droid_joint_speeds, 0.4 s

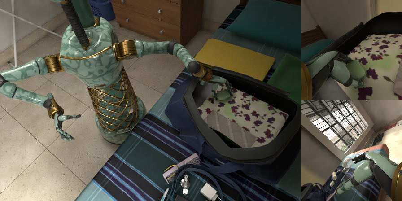R joints 127 49 9 142 -52 64 55, 380 -93 683, 34 94 -6, 93 -34 -10, 81, tips 13 -10 103, 18 89 104, 3 90 105. L joints 144 109 50 97 33 80 -79, 327 580 630, 46 15 -88, 19 -98 -7, 59, tips 14 -6 105, 17 -79 107, 3 -76 105. Torso joints 345. Camera 841 255 1397, -59 -1 -81, 15 98 -11

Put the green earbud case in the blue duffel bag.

[0.00, 0.00, 0.00, 0.00, 0.00, 0.00, 0.00, 0.00, 0.000, 0.000, 0.000, 0.000, 0.000, 0.000, 0.000, 0.000, 0.000, 0.00, 0.00, 0.00, 0.00, 0.00, 0.00, 0.00, 0.04, -0.001, 0.029, 0.000, 0.000, -0.017, -0.005, 0.000, -0.021, 0.000, 0.000]
